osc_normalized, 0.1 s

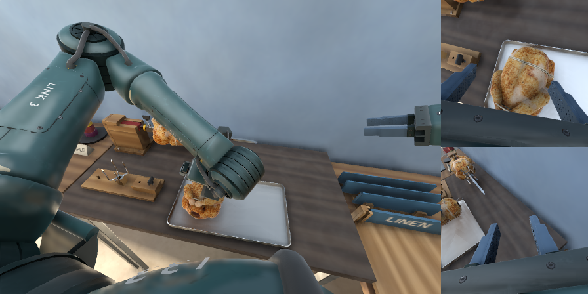R 581 -216 225, 30 84 -46, 94 -34 0, 45. L 351 158 122, 41 47 -78, 24 -88 -41, 108. Base. Camera 108 28 476, 70 25 -67, 34 -94 0

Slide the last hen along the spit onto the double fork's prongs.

[0.000, 0.000, 0.000, 0.000, 0.000, 0.000, 0.17, -0.013, -0.047, -0.031, 0.051, 0.041, -0.070, -0.97, 0.000, 0.000, 0.000]
